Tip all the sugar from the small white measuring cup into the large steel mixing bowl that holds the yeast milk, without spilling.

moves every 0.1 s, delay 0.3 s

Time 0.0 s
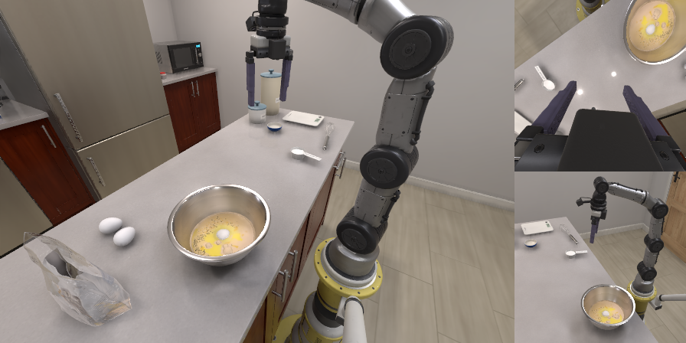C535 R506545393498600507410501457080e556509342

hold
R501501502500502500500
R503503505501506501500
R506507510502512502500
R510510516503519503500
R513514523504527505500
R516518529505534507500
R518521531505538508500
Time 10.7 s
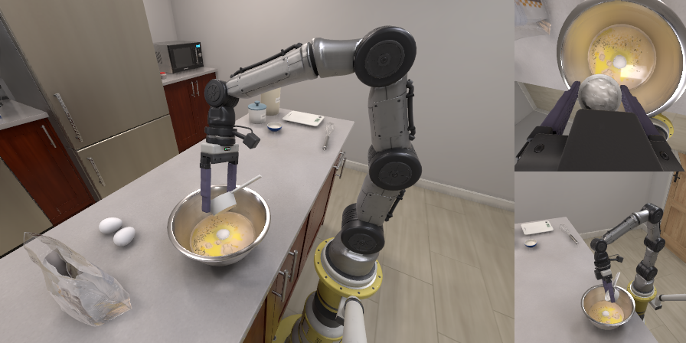C535 R476591345493591460562535570066e546512344

R499498498481517493500
R499498498481517494500
R498498498481517495500
R498497498481517497500
R498496498480517498500
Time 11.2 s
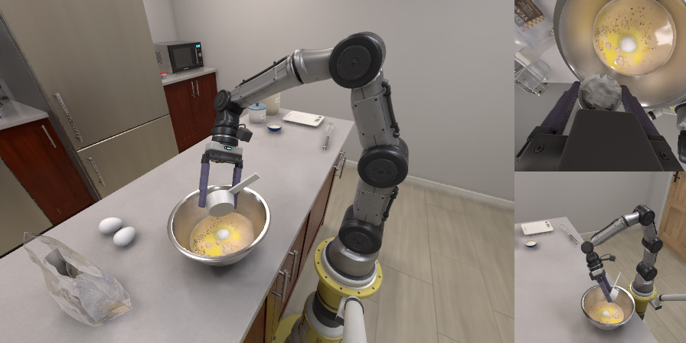C535 R476591344489574433585542532066e540514350

R498496498480517500500
R497496499481517501500
R497494500481517502500
R497492500480517503500
R497491500481517505500
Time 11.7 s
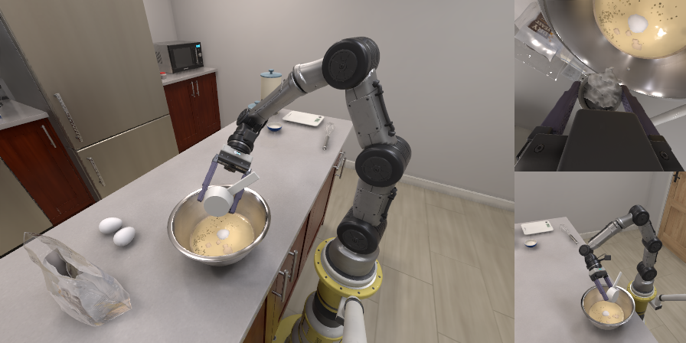C535 R475589343467546418590542487066e539516356

R497490501482516506500
R498491501483515506500
R498492501485513506500
R498494501489510505500
R499496501493507503500
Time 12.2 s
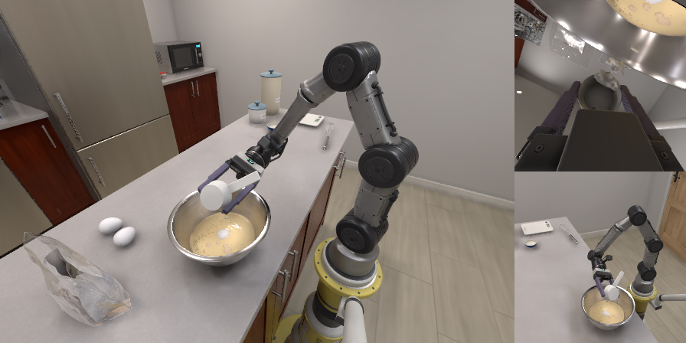C535 R473584343439512422576537446066e541518359

R500498501496503502500
R500500500499501501500
hold
hold
hold
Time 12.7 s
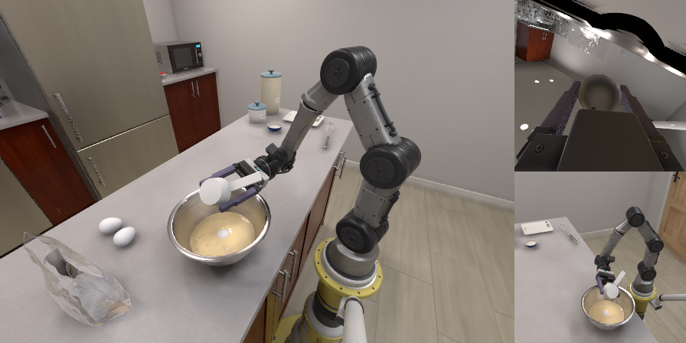C535 R473582344428496431565532431066e541520361

hold
hold
hold
hold
R501500500503497498500
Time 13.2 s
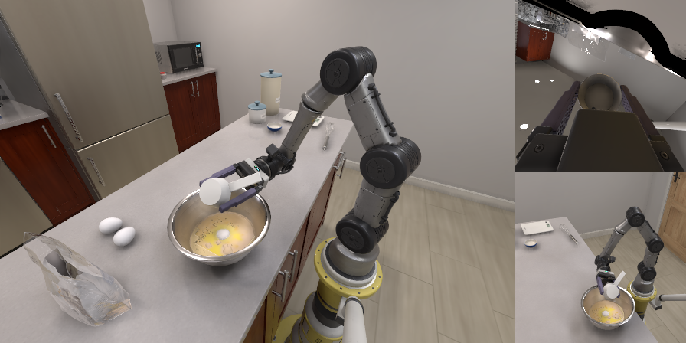C535 R473582343428497431565533431066e541520361

R501501500506494497500
R503501502512489495500
R507501505517484492500
R512501514524481491500
R517502523529481492500
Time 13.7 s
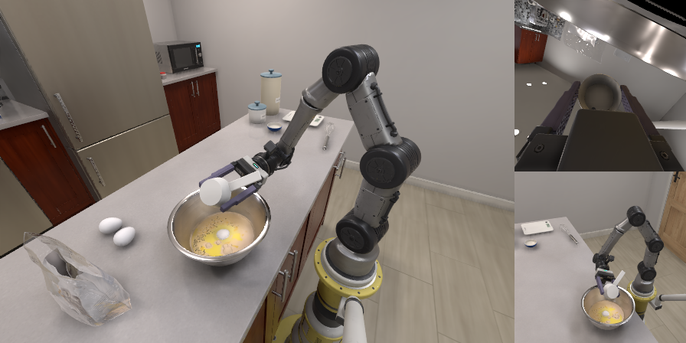C535 R473582343433504426570535438066e541519360

R524503536533484493500
R529504547535487494500
R532504555534490496500
R533505560532493497500
R534506561531497498500
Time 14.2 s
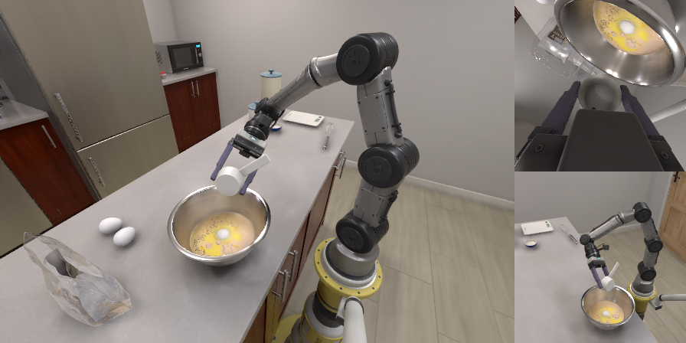C535 R482583356461552424589543484066e546515356

R534506561529499498500
R534508561528500498500
R533509561527500498500
R533510561526501498500
R534512561526502498500
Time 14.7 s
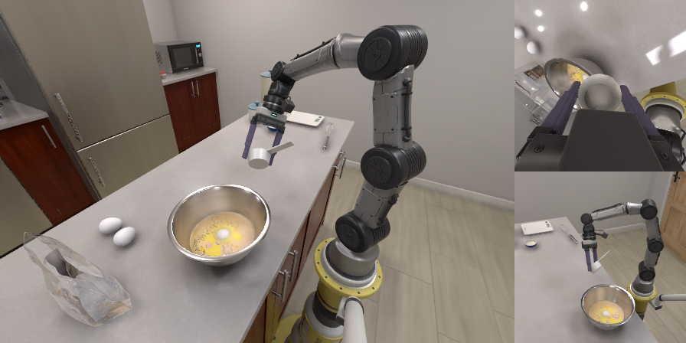C535 R502586392470590467592536517066e554512350

R533513561526502498500
R533515561527501498500
R533517560527501498500
R532519558527500498500
R529521555527499498500
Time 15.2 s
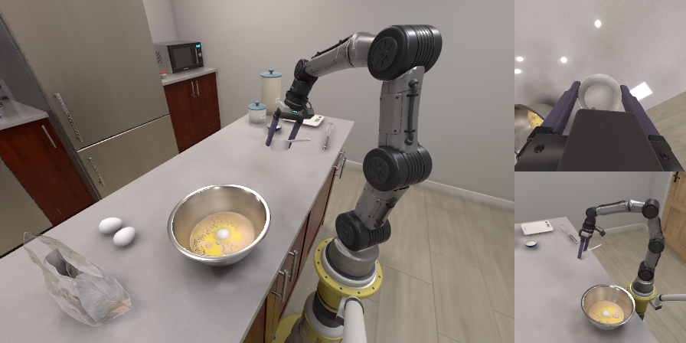C535 R519591423473596509593524528066e557512350

R528524552526499498500
R527529548521501498500
R527534544515503498500
R523538535508503499500
R517539523503503499500
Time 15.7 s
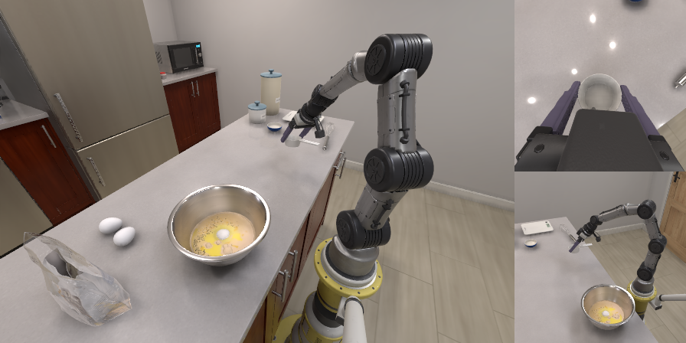C535 R535602453475581553593505536066e558515355

R509534513
R504527506
R502518501
R501511500e500507504
R500506500e500503503
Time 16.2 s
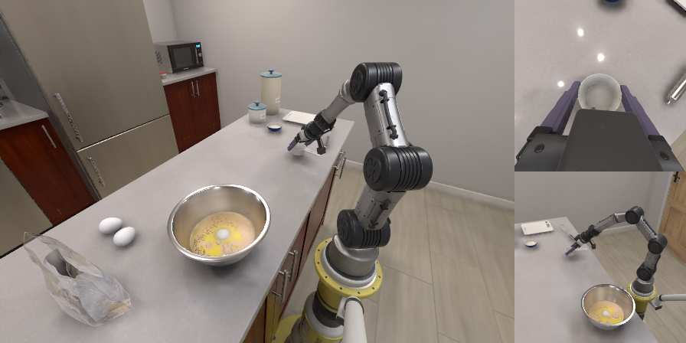C535 R544620467479576562595500532066e559528370

Re500501502
hold
hold
R500501499500500500513
hold
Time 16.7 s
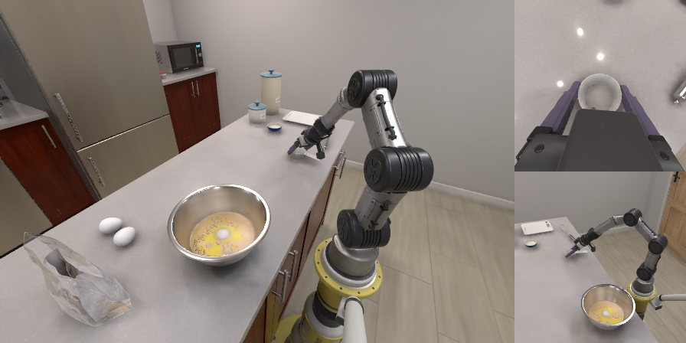C535 R544624468479576562595500532066e559531372

hold
hold
hold
hold
hold
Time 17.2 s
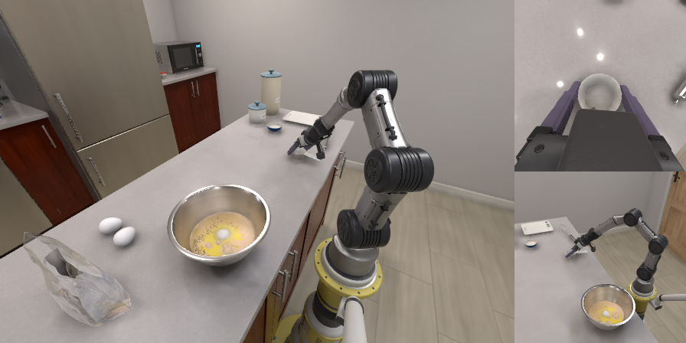C535 R544624468479576562595500532066e559531371

hold
R500498500
R500494499
R501488496
R503478493
